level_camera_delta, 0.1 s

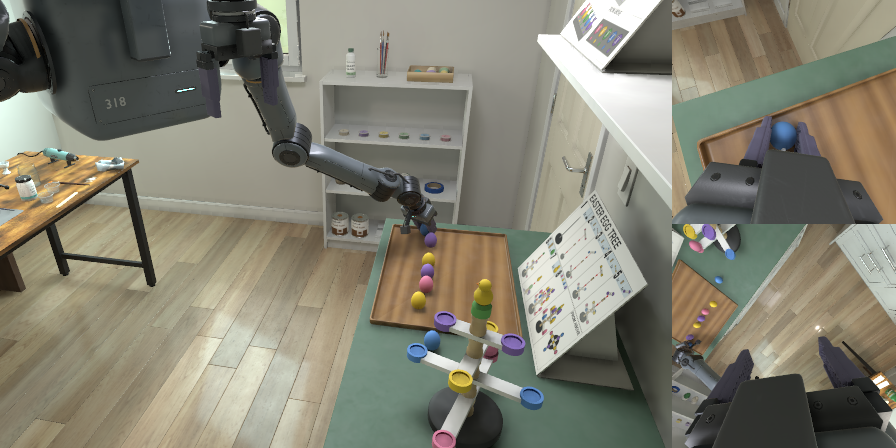R -152 215 802, 0 100 0, -76 0 -65, 94. L 279 787 1407, 39 82 42, 74 0 -68, 35. Base. Camera 816, -1 48 88, 100 1 0

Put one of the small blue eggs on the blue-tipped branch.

L500497500500500500486 B500500500
